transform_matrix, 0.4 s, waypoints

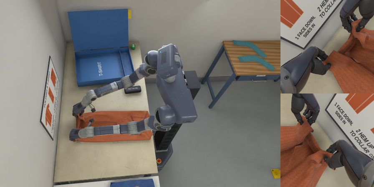R 630 -92 853, 7 0 -100, 93 36 6, 1, tips 17 45 121, 20 61 126, 4 60 125, -12 56 122, -28 57 109. L 646 81 853, 7 0 -100, -92 40 -6, 2, tips 17 -44 121, 21 -61 125, 4 -60 124, -13 -56 122, -28 -58 109. Base. Camera 407 729 2462, -15 -52 -84, -99 13 10
right matrix: -0.358 0.931 0.066 0.630 0.934 0.358 0.003 -0.092 -0.021 0.062 -0.998 0.853; gripper: 0.001; thumb: 0.017 0.045 0.121; index: 0.020 0.061 0.126; middle: 0.004 0.060 0.125; ring: -0.012 0.056 0.122; little: -0.028 0.057 0.109
left matrix: -0.396 -0.916 0.069 0.646 -0.918 0.397 -0.001 0.081 -0.027 -0.063 -0.998 0.853; gripper: 0.002; thumb: 0.017 -0.044 0.121; index: 0.021 -0.061 0.125; middle: 0.004 -0.060 0.124; ring: -0.013 -0.056 0.122; little: -0.028 -0.058 0.109
base: 0.000 0.000 0.000

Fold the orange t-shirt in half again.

right matrix: -0.354 0.925 0.138 0.601 0.934 0.357 0.002 -0.091 -0.047 0.129 -0.990 0.880; gripper: 0.000; thumb: 0.018 0.065 0.111; index: 0.020 0.043 0.118; middle: 0.005 0.053 0.122; ring: -0.012 0.054 0.121; little: -0.028 0.056 0.109
left matrix: -0.392 -0.909 0.143 0.618 -0.918 0.396 0.001 0.083 -0.057 -0.131 -0.990 0.880; gripper: 0.000; thumb: 0.019 -0.064 0.111; index: 0.020 -0.043 0.118; middle: 0.004 -0.055 0.122
